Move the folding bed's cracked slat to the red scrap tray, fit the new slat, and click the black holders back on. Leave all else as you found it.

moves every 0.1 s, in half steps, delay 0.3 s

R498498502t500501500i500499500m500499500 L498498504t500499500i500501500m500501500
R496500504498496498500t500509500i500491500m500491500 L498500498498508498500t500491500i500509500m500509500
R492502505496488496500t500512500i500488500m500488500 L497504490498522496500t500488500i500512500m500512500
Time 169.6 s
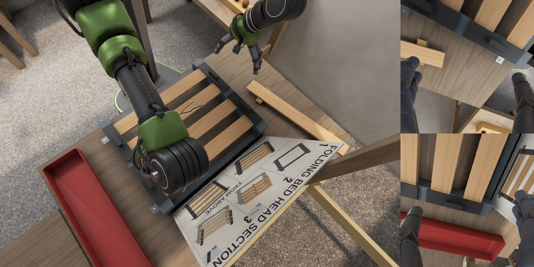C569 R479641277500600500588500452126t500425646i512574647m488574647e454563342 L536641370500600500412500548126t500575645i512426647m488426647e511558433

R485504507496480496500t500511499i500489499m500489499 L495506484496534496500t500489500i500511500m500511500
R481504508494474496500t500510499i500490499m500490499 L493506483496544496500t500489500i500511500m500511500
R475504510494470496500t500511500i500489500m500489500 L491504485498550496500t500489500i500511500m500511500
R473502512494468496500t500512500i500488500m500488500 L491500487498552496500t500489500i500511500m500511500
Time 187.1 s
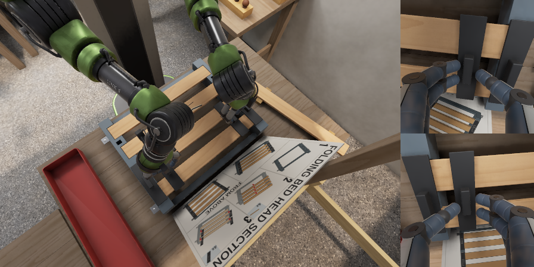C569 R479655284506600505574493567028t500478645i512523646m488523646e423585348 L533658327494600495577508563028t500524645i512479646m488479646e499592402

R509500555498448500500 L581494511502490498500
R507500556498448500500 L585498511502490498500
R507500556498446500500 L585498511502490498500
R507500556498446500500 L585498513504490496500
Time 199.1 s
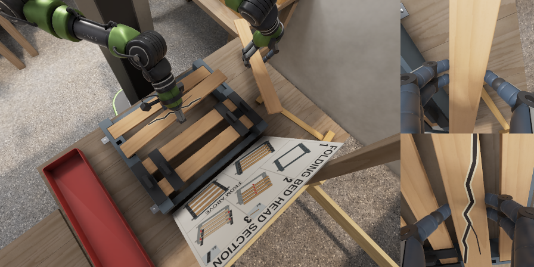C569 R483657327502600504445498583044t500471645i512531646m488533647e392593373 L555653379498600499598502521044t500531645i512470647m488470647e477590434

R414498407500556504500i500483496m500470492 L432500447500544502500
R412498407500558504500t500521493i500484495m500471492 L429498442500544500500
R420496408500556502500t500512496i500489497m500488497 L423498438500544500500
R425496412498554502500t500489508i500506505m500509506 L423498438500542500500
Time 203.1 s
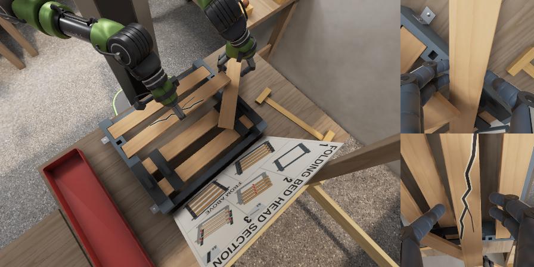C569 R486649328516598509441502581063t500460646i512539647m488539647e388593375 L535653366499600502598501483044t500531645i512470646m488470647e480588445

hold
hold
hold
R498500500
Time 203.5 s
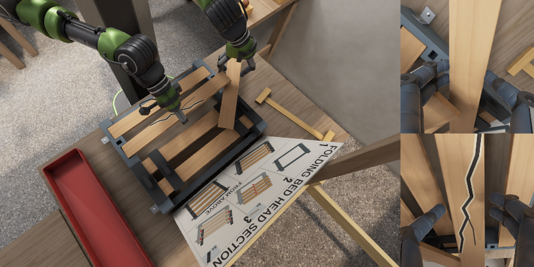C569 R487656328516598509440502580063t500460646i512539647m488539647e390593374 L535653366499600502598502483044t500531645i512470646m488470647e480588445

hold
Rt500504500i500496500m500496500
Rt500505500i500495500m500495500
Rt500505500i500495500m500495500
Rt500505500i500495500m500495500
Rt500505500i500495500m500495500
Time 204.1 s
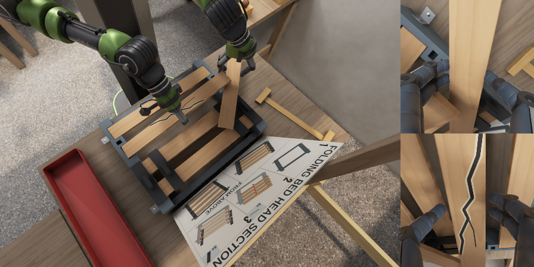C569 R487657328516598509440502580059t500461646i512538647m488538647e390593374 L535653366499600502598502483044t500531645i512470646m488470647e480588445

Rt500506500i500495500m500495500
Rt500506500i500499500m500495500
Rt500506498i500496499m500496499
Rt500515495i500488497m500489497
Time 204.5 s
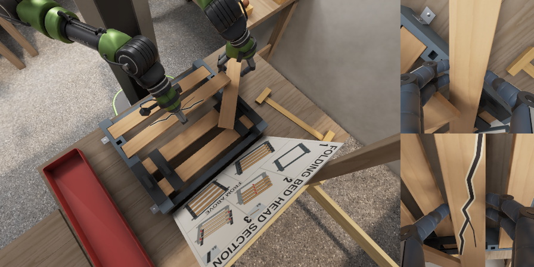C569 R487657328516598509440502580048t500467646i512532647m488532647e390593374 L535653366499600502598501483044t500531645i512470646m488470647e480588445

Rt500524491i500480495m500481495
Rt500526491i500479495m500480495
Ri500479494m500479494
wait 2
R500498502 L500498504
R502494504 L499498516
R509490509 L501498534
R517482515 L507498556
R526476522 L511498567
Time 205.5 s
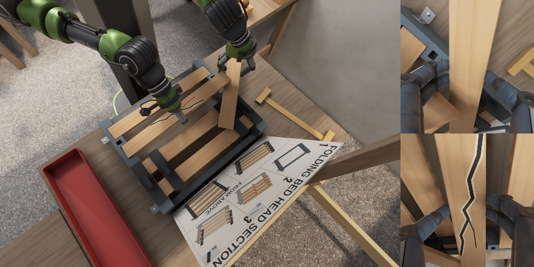C569 R487657328516598509440502580044t500470645i512531646m488531646e390593374 L535653366499600502598502483044t500531645i512470646m488470647e480588445

R526472524498500502500 L515498565
R522468522498500504500 L514498551
R513462515495496512500 L511498533500500498500
R505456508491494519500 L507498517
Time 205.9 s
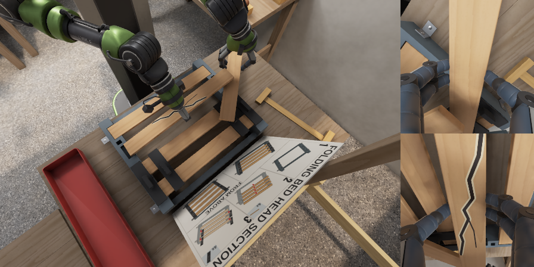C569 R490655330516598509440502580044t500470645i512531646m488531646e391593374 L537653374498600502598502483044t500531645i512470646m488470647e476586448

R494456500488492525500
R488462497488492527500
R488472495
hold
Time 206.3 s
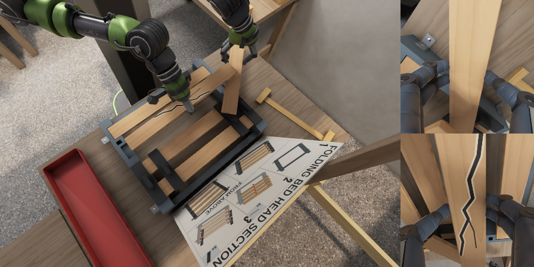C569 R492649332510599506439501579044t500470645i512531646m488531646e394593372 L538653379499600502599501483044t500531645i512470646m488470647e470584449

R494492498498498504500
hold
hold
hold
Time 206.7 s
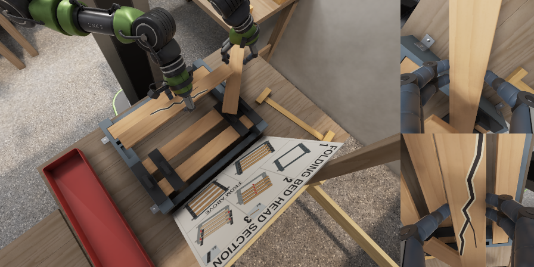C569 R490645331500600502436498577044t500470645i512531646m488531646e397593371 L539653379499600502599501483044t500531645i512470646m488470647e470584449

R487498487500512500500
R473500470500524500500
R456500451500538500500
R443500438500544500500
R432500427500550500500
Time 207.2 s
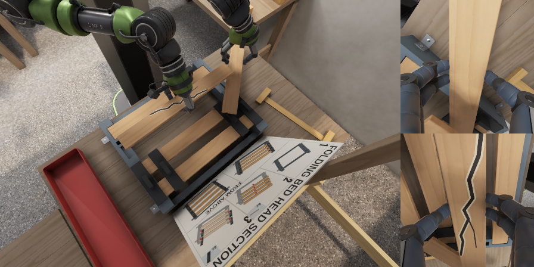C569 R490645331499600502437498577044t500470645i512531646m488531646e397593371 L539653379499600502599501483044t500531645i512470646m488470647e470584449

R427500422500552500500
R425500418498552500500
R423502418498552502500 L496498498
R423504416498552502500 L479498484500504500500
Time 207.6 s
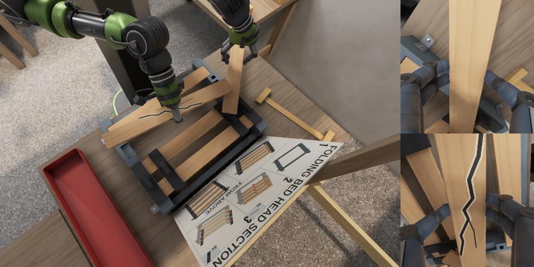C569 R482645322500600502455498589044t500470645i512531646m488531646e396593372 L539653379499600502599501483044t500531645i512470646m488470647e470584449

R421504414500552502500 L459498465500512500500
R423506412498552500500 L431498439500522500500
R422506410498552500500 L411498419500532500500
R422508408498552500500 L396498406498538502500
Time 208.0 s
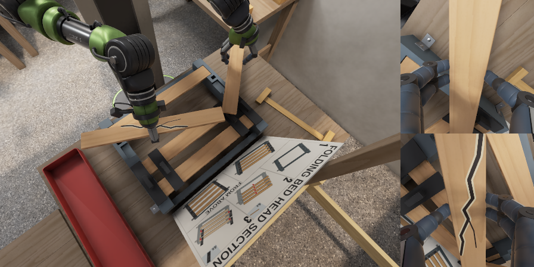C569 R470646309500600502482498598044t500470645i512531646m488531646e395593372 L538653379499600502598501483044t500531645i512470646m488470647e470584450

R422510406500552502500 L391500398498542502500
R422512402500552502500 L387500397498544502500
R424514400498552502500 L387500395498544502500
R425514398498552502500 L387500397498544502500
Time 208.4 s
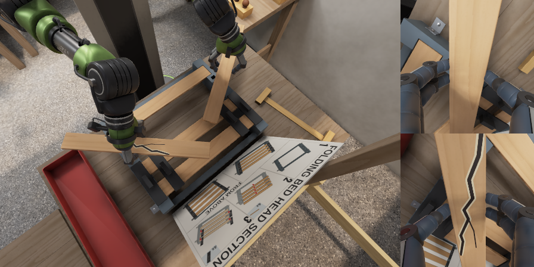C569 R458647294501600502510498599044t500470645i512531646m488531646e397593370 L526653368500600502595501469044t500531645i512470646m488470647e482585453

R427516398498552500500 L387500395498544502500
R429518393498552500500 L387500397498544502500
R431520393498552500500 L392500400498544502500
R435522389498550502500 L405500413498538502500
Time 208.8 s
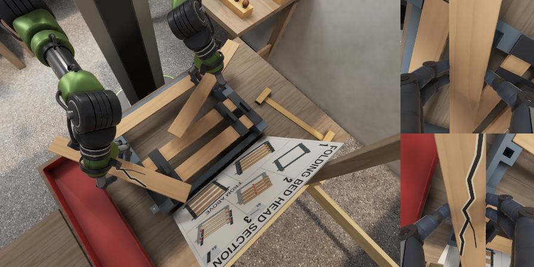C569 R447649279501600502538497592044t500470645i512531646m488531646e401592363 L509653351500600502585501447044t500531645i512470646m488470647e494589446

R441522390500550502500 L424500432498530502500t500475492i500521494m500521494
R452520404500542500500 L452498458
R462516423498534500500 L476498480500510502500
R476508454498522500500 L492498495500504502500
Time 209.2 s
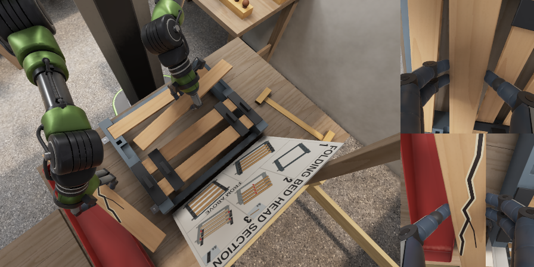C569 R436653261502600502562498578044t500470645i512531646m488531646e405590350 L492654336500600501570501429044t500531645i512470646m488470647e497592432

R488502479
hold
hold
hold
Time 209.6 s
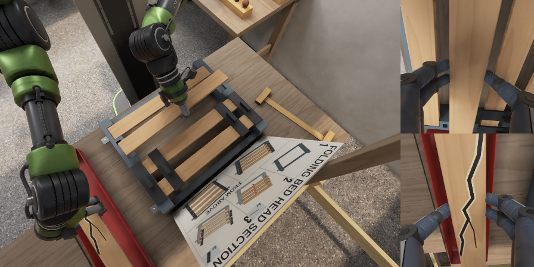C569 R429656248502600501577497564044t500470645i512531646m488531646e408585337 L486654330499600501564501423044t500531645i512470646m488470647e496593427

hold
hold
hold
L502500502
hold
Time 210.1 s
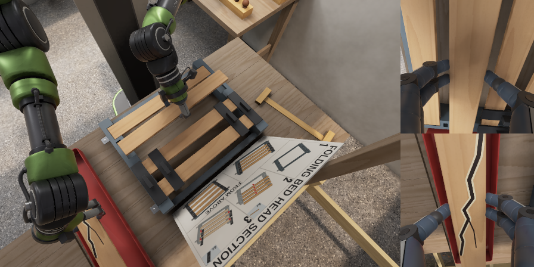C569 R429656247502600501578498562044t500470645i512531646m488531646e409584336 L486654330499600501564502423044t500531645i512470646m488470647e496593427

hold
L500498502
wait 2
R500514502 L498502502
R500534504 L498508502
R500562504 L498518502
R500578502 L500524502
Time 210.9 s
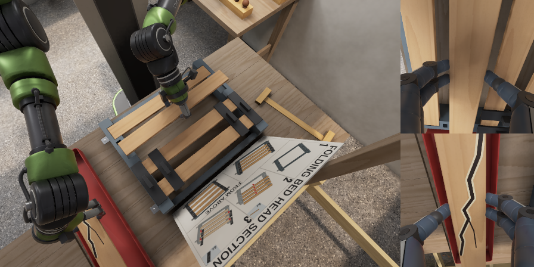C569 R429656247502600501578498562044t500470645i512531646m488531646e409584336 L487654330499600501564502423044t500531645i512470646m488470647e496593427

R500580502 L500528502
R500574502 L500526504
R500560502 L500522504
R500546502 L498516504
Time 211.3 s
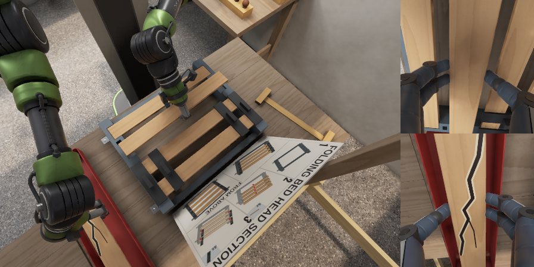C569 R429664247502600501578498562044t500470645i512531646m488531646e410583334 L486656330499600501564502423044t500531645i512470646m488470647e496593426

R500528504 L498510504
hold
hold
hold
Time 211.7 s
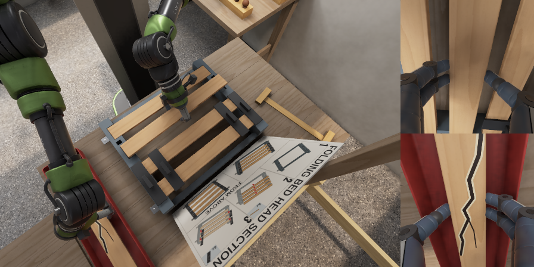C569 R429675247502600501578498562044t500470645i512531646m488531646e412580328 L486660330499600501564502423044t500531645i512470646m488470647e496593426

hold
Rt500518495i500483496m500484496
Rt500506499i500494499m500494499
Rt500499500i500501500m500501500
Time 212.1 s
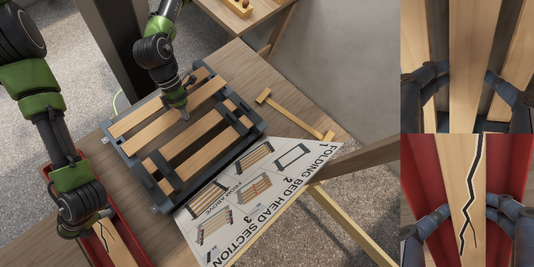C569 R429677247502600501578498562044t500470645i512531646m488531646e412579327 L486661330499600501564502423044t500531645i512470646m488470647e496593426

R498498502t500498500i500502500m500502500
Rt500498500i500502500m500502500
R500496502
R500478502
R500454502m500501500 L500498502
R500422502
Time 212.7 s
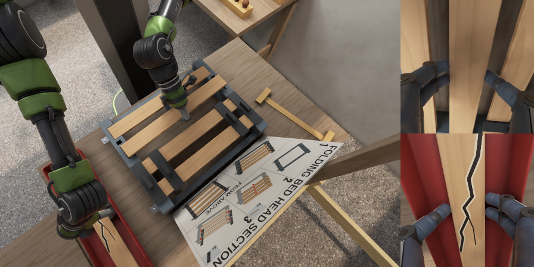C569 R429677247502600501578498562049t500468645i512533647m488533646e412579327 L486661330499600501564502423044t500531645i512470646m488470647e496593426

R501400508t500499500
R504392528t500498500
R512398555500498500500t500498501
R521424591
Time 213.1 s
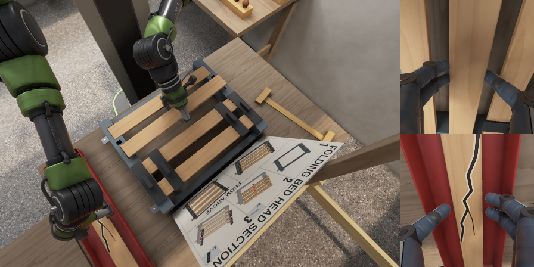C569 R429670247502600501578498562050t500467645i512534646m488534646e411581331 L486661330499600501564502423044t500531645i512470646m488470647e496593426

R527452616
R531476634
R533488640
R534494642502498500500
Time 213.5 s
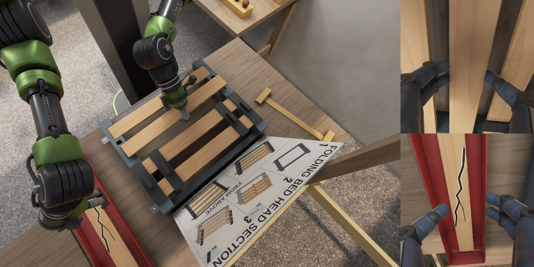C569 R431655255502600500578498563052t500465646i512534646m488534646e407587342 L486661330499600501564502423044t500531645i512470646m488470647e496593426

R534496642
R534496642
R533494638
R528496620
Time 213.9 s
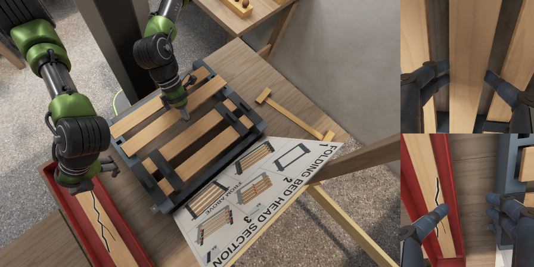C569 R436653276502600500578498563052t500465646i512534646m488534646e403591358 L486661330499600501564502423044t500531645i512470646m488470647e496593426

R522496595
R515498561
hold
hold
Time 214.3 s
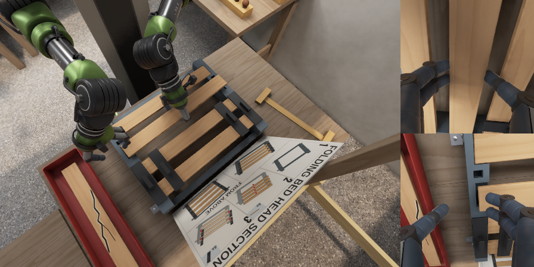C569 R441652297502600500577498563052t500465646i512534646m488534646e396593370 L486661330499600501564502423044t500531645i512470646m488470647e496593426

R500500504500498500500
hold
hold
R498498502500500500500 L498504502489502493500
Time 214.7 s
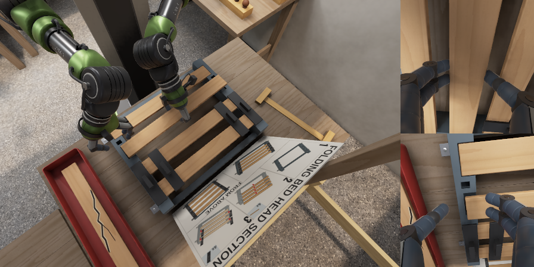C569 R443652302502600501577498563052t500465646i512534646m488534646e393593373 L486661330499600501564502423044t500531645i512470646m488470647e496593426

L498508502481502487500
L498512502481502487500
L498512502
L498508500
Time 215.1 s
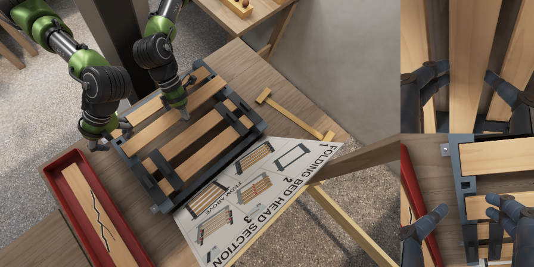C569 R443652302502600501577498564052t500465646i512534646m488534646e393593373 L486662330500600499564499423044t500531645i512470646m488470647e496593426

L496506498
L496504498498502502500
L496506500
L496506504498500502500
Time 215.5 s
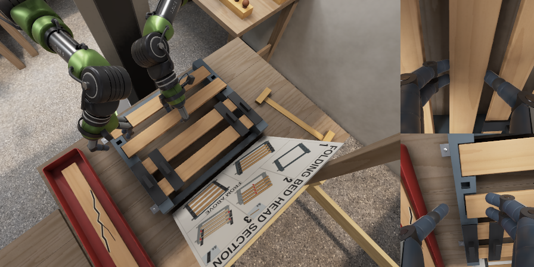C569 R443652302502600501577498564052t500465646i512534646m488534646e393593373 L486664330505600492563491423044t500531645i512470646m488470647e497592429

L497504508500500502500
L498502506505500508500
L500502504511500511500
L502504500515500513500
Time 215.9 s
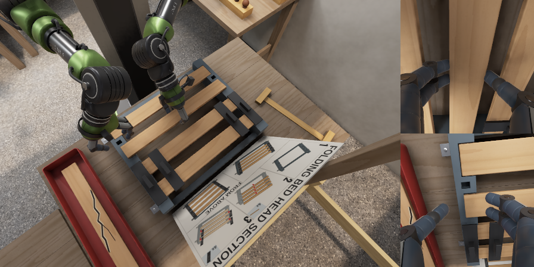C569 R443652302502600501577498564052t500465646i512534646m488534646e393593373 L486665330504600491563491423044t500531645i512470646m488470647e497592429

L502508500513500511500
L502510500509500507500
L502508500
L500504500
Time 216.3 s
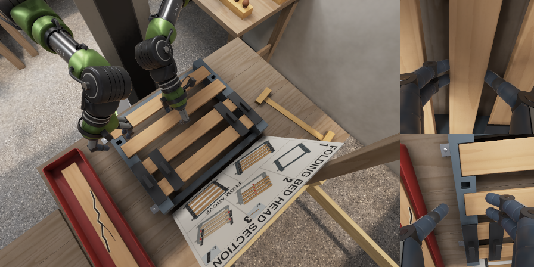C569 R443652302502600501577498564052t500465646i512534646m488534646e393593373 L486665330498600497563499423044t500531645i512470646m488470647e497593428

hold
hold
Rt500504500i500496500m500496500 Lt500481495i500516496m500517496
R500498502t500512500i500488500m500488500 Lt500493499i500506499m500506499
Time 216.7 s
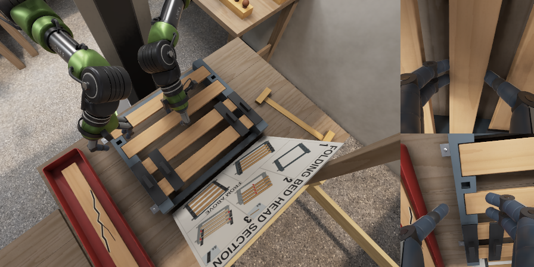C569 R443652302502600501577498564052t500465646i512534646m488534646e393593373 L486667330496600500563502423044t500531645i512470646m488470647e496593426

Rt500512500i500488500 Lt500501500i500499500m500499500
Rt500504499i500498500m500498500 Lt500502500i500498500m500498500
Rt500511496i500491498m500492498 Lt500503500i500497500m500497500
R500498500t500503500i500498500m500498500 L500494502
R504500500t500510497i500492498m500492498 L500476502i500498500m500498500
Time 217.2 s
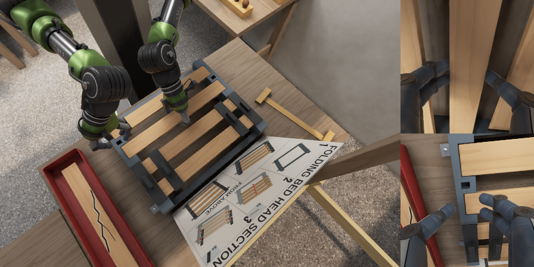C569 R443652302502600501577498564032t500475646i512524647m488524646e393593373 L486667330496600500563502423047t500533645i512468647m488469647e496593426

R508500497t500497502i500500501m500500501 L502452502500498500500
R516502495i500501501 L510434501500490500500
R521500490t500495502 L522428500502478500500t500501500m500499500
R527500486 L534442499502466502500
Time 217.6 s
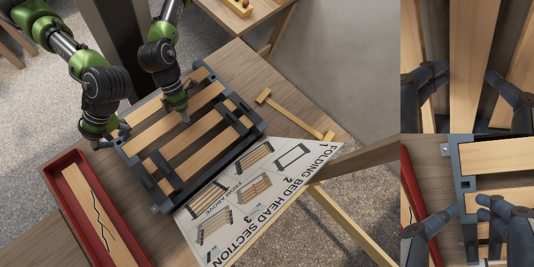C569 R443652302502600501577498564019t500483643i512519645m488519645e393593373 L486665330496600500563502423052t500535645i512466646m488466647e496593426

R533500483502500498500 L544464498502456502500
R539500481 L548484500502452502500
R543500481 L552494500502450500500
R543500481 L552498502502450500500
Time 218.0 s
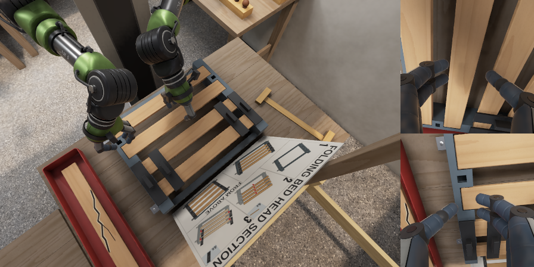C569 R446652300502600501577498564026t500478645i512521647m488521647e395593370 L490655330496600500572503431053t500536645i512466646m488465647e496593427

R544500478500500498500 L552498500500450500500
R542500479502500498500 L552498500500450500500
R544500478 L552498500500450500500
R544500478502500498500 L552498500502448500500
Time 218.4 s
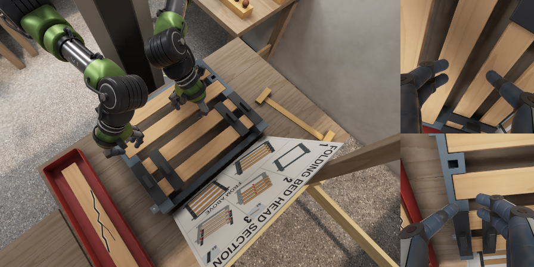C569 R453653297502600502577497564026t500478645i512521647m488521647e401593366 L498654329495600499588504453053t500536645i512466646m488465647e495593424

R544500478 L552498500502448502500
R544500478 L550498498502450502500
R544500478500500498500 L552498500502450502500
R544500478 L552498500502450500500
